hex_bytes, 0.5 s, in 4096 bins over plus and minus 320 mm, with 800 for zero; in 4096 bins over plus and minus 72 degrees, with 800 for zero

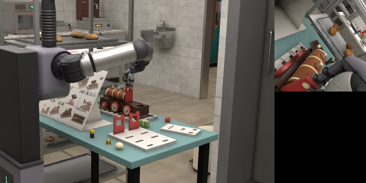R -34 459 2118, -2 100 6, -70 -6 71, 2, tips 13 27 104, 21 42 105, 6 43 105, -9 36 47. Base. Camera 615, 1 22 97, 100 -2 0

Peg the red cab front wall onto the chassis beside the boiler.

7FD7FF816800800800FFF800800800800800800800800800800800800800800800
